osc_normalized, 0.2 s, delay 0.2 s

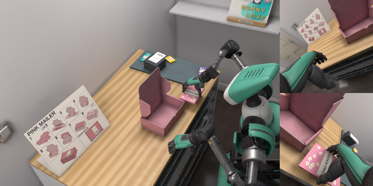R 475 -126 930, 0 0 -100, 97 -24 0, 96, tips 15 -8 124, 21 104 124, 4 104 125, -12 103 121, -27 96 106. L 443 366 1017, 0 0 -100, -100 8 0, 77, tips 15 -1 125, 21 -93 126, 4 -93 125, -12 -93 121, -28 -95 107. Base. Camera 310 1164 2173, 27 -68 -69, -95 -29 -8

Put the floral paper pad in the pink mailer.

[0.039, 0.113, 0.114, 0.002, 0.000, -0.013, -0.71, 0.000, 0.000, 0.000, 0.000, 0.000, 0.000, 0.000, 0.000, 0.000, 0.000, 0.000, 0.000, 0.000, 0.000, 0.000, 0.000, 0.000, 0.000, 0.000, 0.000, 0.000, -0.61, 0.000, 0.000, 0.000, 0.000, 0.000, 0.000, 0.000, 0.000, 0.000, 0.000, 0.000, 0.000, 0.000, 0.000, 0.000, 0.000, 0.000, 0.000]
